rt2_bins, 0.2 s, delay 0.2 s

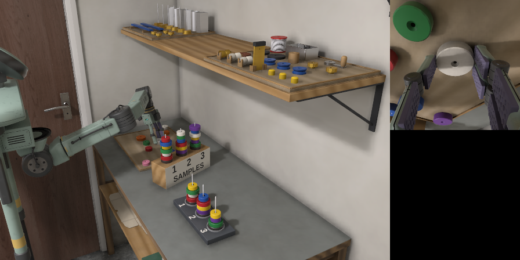R 815 244 33, 17 -22 -96, 79 61 0, 48. Base. Camera 206 -1404 822, 41 82 -39, 89 -45 -2

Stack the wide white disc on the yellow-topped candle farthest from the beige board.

0 112 107 148 128 128 128 172 128 128 128
